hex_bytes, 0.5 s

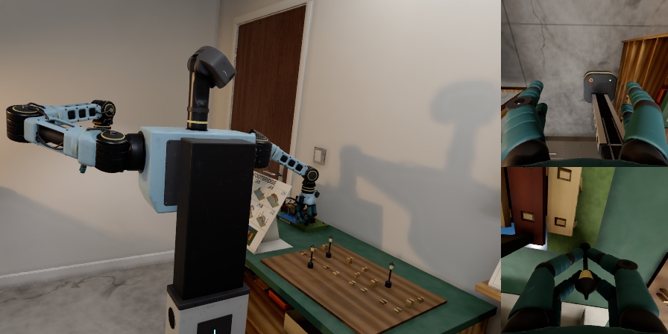R 300 507 1527, 1 100 1, 71 -1 -71, 2, tips 19 -8 131, 19 10 131, -19 6 130, -19 -5 130. L -537 288 1266, 0 100 0, 86 0 51, 112, tips 19 66 131, 19 -66 131, -19 -66 131, -19 66 131. Base. Camera 567, 2 18 98, 100 -9 0

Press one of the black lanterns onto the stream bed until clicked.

8017FF89D800800800FFF8008008008008008008008008008008008007FE7F7800800800800000800800800800800800800800800800800800800800800
